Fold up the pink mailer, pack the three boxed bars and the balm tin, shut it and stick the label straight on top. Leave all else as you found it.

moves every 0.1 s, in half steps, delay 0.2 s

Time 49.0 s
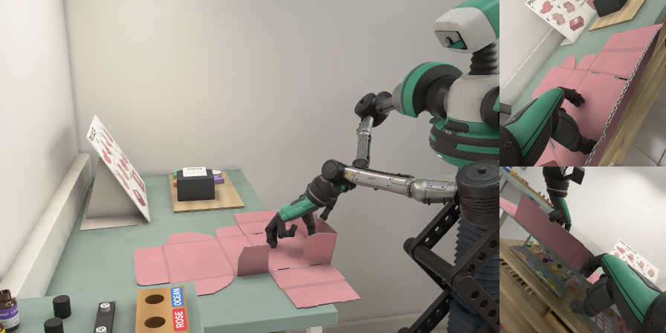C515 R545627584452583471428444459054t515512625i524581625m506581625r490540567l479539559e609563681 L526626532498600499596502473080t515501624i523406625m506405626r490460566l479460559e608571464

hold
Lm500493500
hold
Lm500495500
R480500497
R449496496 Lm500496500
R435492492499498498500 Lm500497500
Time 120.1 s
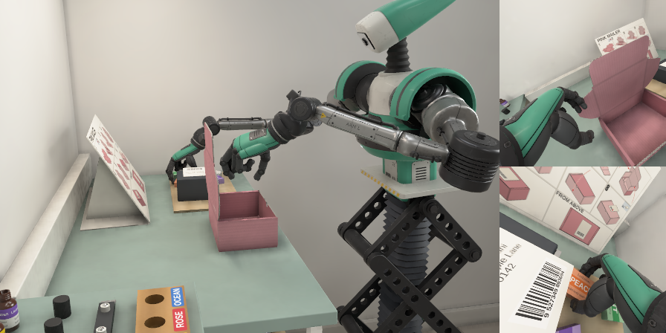C515 R441624672499600500400499502048t515514624i523577625m506577626r490540564l479539558e547574696 L496576521485592535599516502043t514482624i524424625m506424625r490460567l479461560e602556468

R500466500r500500497l501501498
R500432500l501501498
R502414499t501513498m500494499r500500497l501501498
R502414499r500500497l500500498
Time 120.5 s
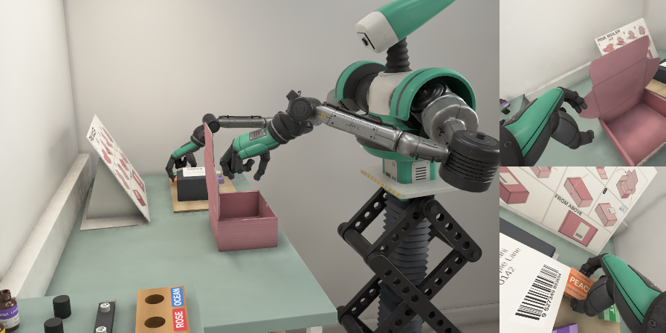C515 R441617672499600500400499502048t515514625i524576625m506577625r491540561l479540555e547573697 L496576521485592535599516502043t514482624i524424625m506424625r490460567l479461560e602556468

R500418500
R500428500r499501498l500500498e489472504
R500452500
R500474500
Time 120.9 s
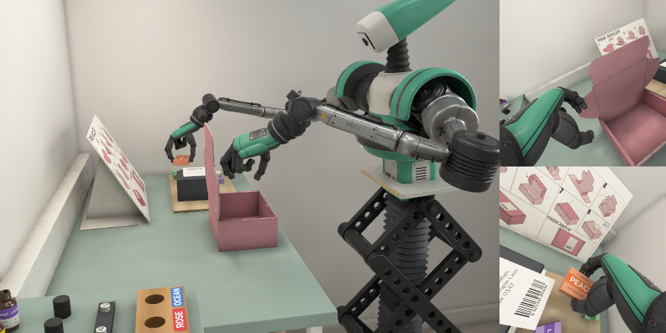C515 R441602672499600500400499502048t515514624i524577625m507577625r491540558l479540553e546569698 L496576521485592535599516502043t514482624i524424625m506424625r490460567l479461560e602556468

R502490499r500501499l500501499
hold
hold
Rr500502499
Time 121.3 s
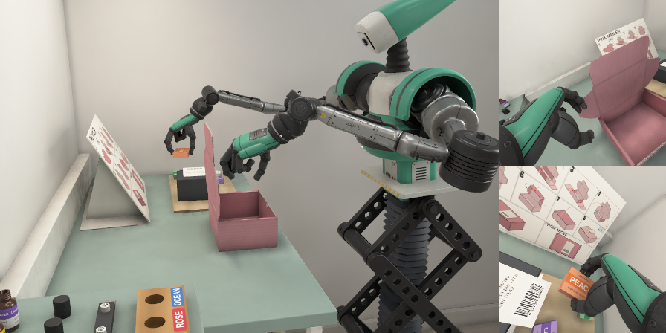C515 R441597672499600500400499502048t515514624i524577625m507577625r490541557l478541552e545566698 L496576521485592535599516502043t514482624i524424625m506424625r490460567l479461560e602556468

R505498496
R537498473502498499500
R573500449
R591500436499496498500
R594500431499494498500
